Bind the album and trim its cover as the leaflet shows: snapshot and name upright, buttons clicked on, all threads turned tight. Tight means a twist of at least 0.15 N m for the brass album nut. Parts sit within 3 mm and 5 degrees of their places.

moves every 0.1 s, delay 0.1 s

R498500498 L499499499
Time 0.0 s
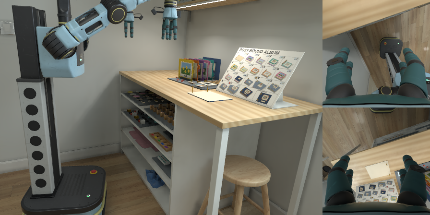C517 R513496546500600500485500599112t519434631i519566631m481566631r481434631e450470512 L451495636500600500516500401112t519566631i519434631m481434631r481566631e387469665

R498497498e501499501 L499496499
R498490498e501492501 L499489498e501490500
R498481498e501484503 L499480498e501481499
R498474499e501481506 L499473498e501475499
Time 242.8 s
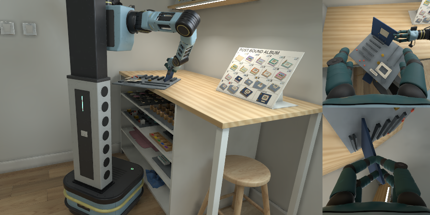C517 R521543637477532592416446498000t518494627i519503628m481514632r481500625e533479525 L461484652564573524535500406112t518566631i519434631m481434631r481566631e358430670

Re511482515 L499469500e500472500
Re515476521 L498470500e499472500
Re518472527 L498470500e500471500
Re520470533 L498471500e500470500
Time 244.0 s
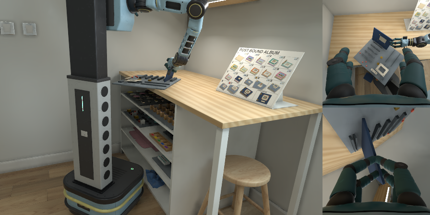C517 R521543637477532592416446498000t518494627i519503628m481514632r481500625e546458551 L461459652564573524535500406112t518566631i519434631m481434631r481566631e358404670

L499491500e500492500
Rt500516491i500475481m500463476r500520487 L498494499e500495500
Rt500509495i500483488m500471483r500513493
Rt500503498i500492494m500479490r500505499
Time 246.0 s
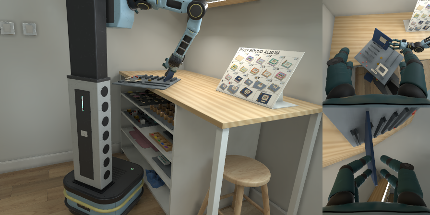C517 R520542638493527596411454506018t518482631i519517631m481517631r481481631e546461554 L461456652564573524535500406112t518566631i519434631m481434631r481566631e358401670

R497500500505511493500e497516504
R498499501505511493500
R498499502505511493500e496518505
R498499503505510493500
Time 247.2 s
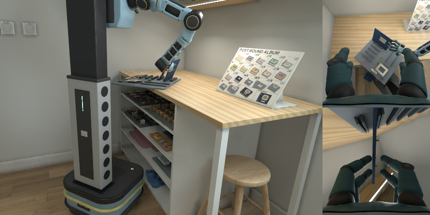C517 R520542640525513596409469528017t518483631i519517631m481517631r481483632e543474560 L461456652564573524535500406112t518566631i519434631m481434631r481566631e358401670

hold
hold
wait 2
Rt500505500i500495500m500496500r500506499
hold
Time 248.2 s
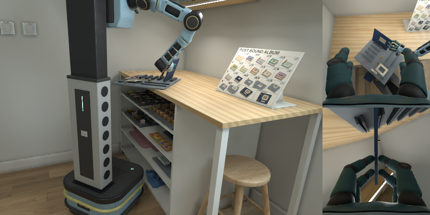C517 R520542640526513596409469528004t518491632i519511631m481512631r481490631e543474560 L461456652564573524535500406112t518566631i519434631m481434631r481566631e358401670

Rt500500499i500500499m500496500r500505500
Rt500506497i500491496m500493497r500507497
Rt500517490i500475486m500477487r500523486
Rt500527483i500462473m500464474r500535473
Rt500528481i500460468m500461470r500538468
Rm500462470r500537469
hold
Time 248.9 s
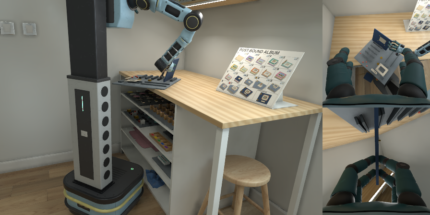C517 R520542640526513596409469528000t518494630i519509631m481509630r481494630e543474560 L461456652564573524535500406112t518566631i519434631m481434631r481566631e358401670

hold
R499498499
R499493500
R499487500501500499500
R499482500
R499480500500500497500
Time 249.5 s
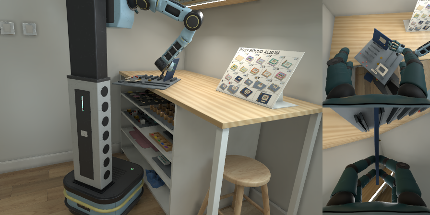C517 R520540640526513596409470529000t518494630i519509631m481509630r481494630e544472559 L461456652564573524535500406112t518566631i519434631m481434631r481566631e358401670

R500483501498500493500
R501488502497500488500
R503494503496501484500
R503498504495501483500
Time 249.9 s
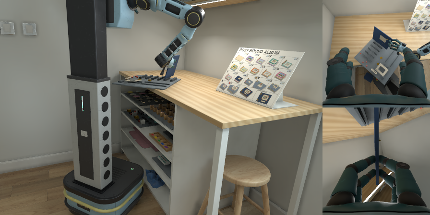C517 R521535641527514595407478529000t518494630i519509631m481509630r481494630e544470557 L461456652564573524535500406112t518566631i519434631m481434631r481566631e358401670

R503500503495501483500
R502501503496501485500
Rt501526483
hold
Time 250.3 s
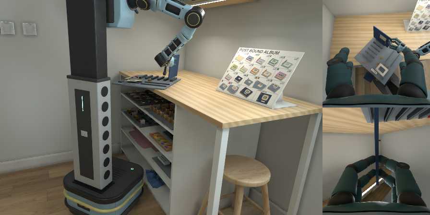C517 R522535642530514594405495531000t518494630i519509631m481509630r481494630e544470558 L461456652564573524535500406112t518566631i519434631m481434631r481566631e358401670

hold
R499499499500500499500
hold
hold
R499501500500499499500
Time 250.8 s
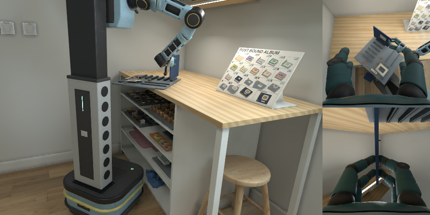C517 R522535642531514594405499531000t519494630i519509631m481509630r481494630e544471558 L461456652564573524535500406112t518566631i519434631m481434631r481566631e358401670

R499503500500497499500
R499504500
R499505499
R499505499
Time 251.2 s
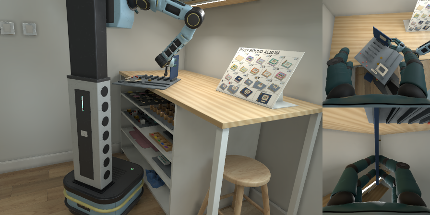C517 R522537642529514595404500529000t519494630i519509631m481509630r481494630e544471558 L461456652564573524535500406112t518566631i519434631m481434631r481566631e358401670

R499506499501500500500
R499506500
R499508500
L500500501
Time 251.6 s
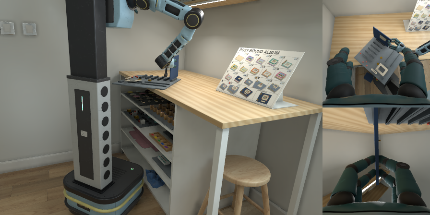C517 R522537642529513595404500529000t518494630i519509631m481509630r481494630e544472559 L461456651564573524535500406112t518566631i519434631m481434631r481566631e358401670

Rt500527482i500461469
hold
hold
R501504501
R501501501
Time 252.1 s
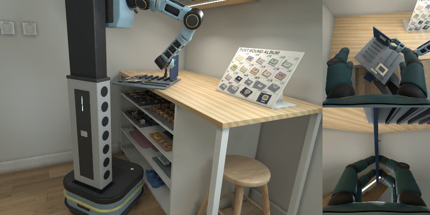C517 R522538642529512595404500529000t518494630i519509631m481509630r481494630e544472559 L460456651564573524535500406112t518566631i519434631m481434631r481566631e358401670

R501498501
R501497501
R500497501
R499497500
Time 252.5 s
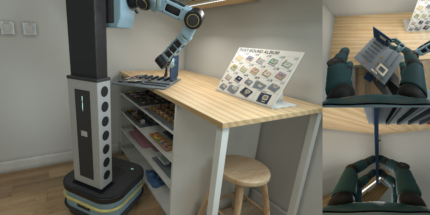C517 R522537642529513595404500529000t518494630i519509631m481509630r481494630e544471558 L461456652564573524535500406112t518566631i519434631m481434631r481566631e358402670

hold
hold
hold
hold
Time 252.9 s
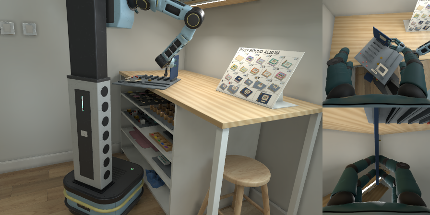C517 R522537642529514595404500529000t518494630i519509631m481509630r481494630e544471558 L461456652564573524535500406112t518566631i519434631m481434631r481566631e358402670

hold
hold
hold
R499500499
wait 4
R498499500
hold
hold
R498501500
R498502500
R499504500
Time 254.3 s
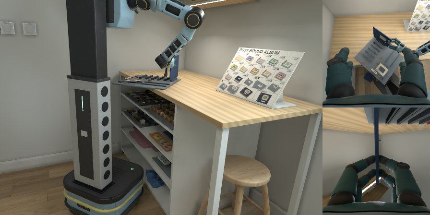C517 R522537642529514595404500529000t518494630i519509631m481509630r481494630e544471558 L461456652564573524535500406112t518566631i519434631m481434631r481566631e358401670

R499505499
hold
hold
hold
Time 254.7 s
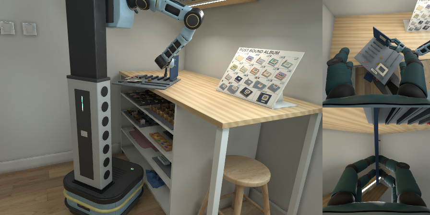C517 R522537642529513595404500529000t518494630i519509631m481509630r481494630e544472559 L461456651564573524535500406112t518566631i519434631m481434631r481566631e358401670

hold
R500500500
R500496500
R500495501
R499496501e502495501
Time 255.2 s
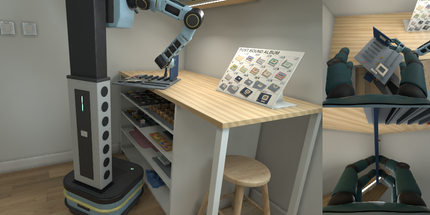C517 R522537642529513595404500529000t518494630i519509631m481509630r481494630e544472559 L461456652564573524535500406112t518566631i519434631m481434631r481566631e358402670

hold
hold
hold
hold
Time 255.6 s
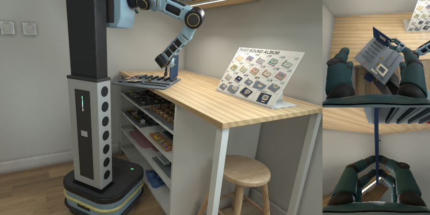C517 R522536642528514595404500529000t518494630i519509631m481509630r481494630e544471559 L461456652564573524535500406112t518566631i519434631m481434631r481566631e358401670

hold
R499501500
R498502499
R498503499
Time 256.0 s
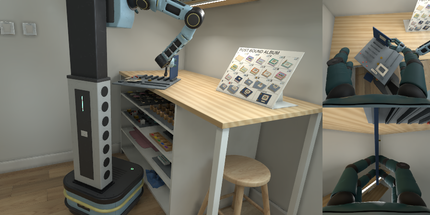C517 R522537642529514595404500529000t518494630i519509631m481509630r481494630e544471559 L461456652564573524535500406112t518566631i519434631m481434631r481566631e358401670

R498503499
R499504499
R499505499
hold
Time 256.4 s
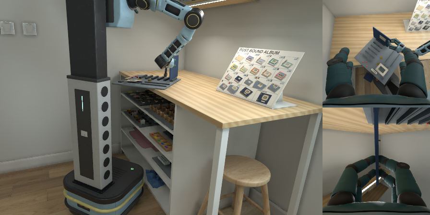C517 R522537642529513595404500529000t518494630i519509631m481509630r481494630e544472560 L461456651564573524535500406112t518566631i519434631m481434631r481566631e358401670

hold
hold
R500500500
R500497500
hold
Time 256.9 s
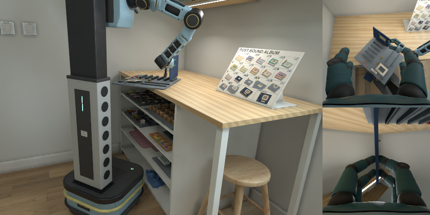C517 R521537642529513595404500529000t518494630i519509631m481509630r481494630e544472560 L461456651564573524535500406112t518566631i519434631m481434631r481566631e358401670

R500497500
hold
hold
R499500499
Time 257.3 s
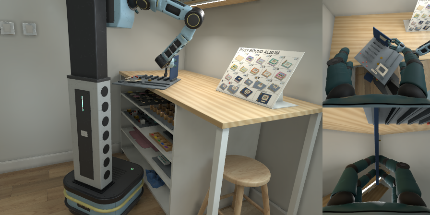C517 R522537642529514595404500529000t518494630i519509631m481509630r481494630e544471559 L461456652564573524535500406112t518566631i519434631m481434631r481566631e358401670

R499502500
R499503500
R499503500
R499503499
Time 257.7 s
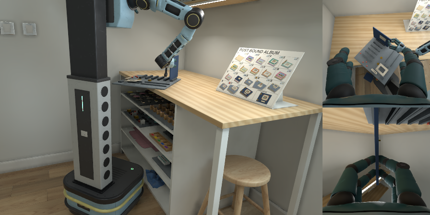C517 R522537642529513595404500529000t518494630i519509631m481509630r481494630e544471559 L461456652564573524535500406112t518566631i519434631m481434631r481566631e358401670

hold
hold
hold
R500500500
R500497499
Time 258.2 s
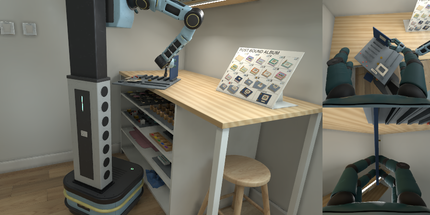C517 R522537642529513595404500529000t518494630i519509631m481509630r481494630e544472559 L461456652564573524535500406112t518566631i519434631m481434631r481566631e358401670

R503496499501500504500
R506496497502500508500
R510497496504499512500
R513499494505499515500
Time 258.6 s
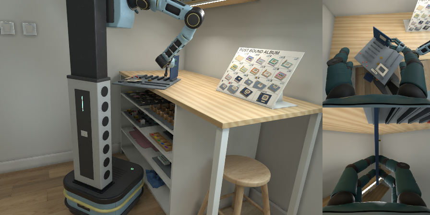C517 R523537642528514595404494529000t518494630i519509631m481509630r481494630e544470557 L461456652564573524535500406112t518566631i519434631m481434631r481566631e358401670

R515501494506500516500
R515502494506500517500
R514503495506500516500
R512503495505500513500
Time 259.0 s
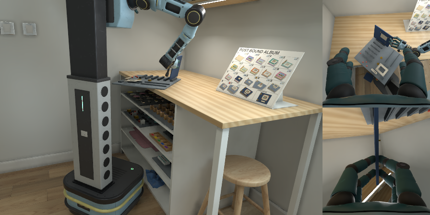C517 R527537640525513596406478528000t518494630i519509631m481509630r481494630e545468556 L461456652564573524535500406112t518566631i519434631m481434631r481566631e358401670

R508504497503500509500
hold
R500502499
R499502499
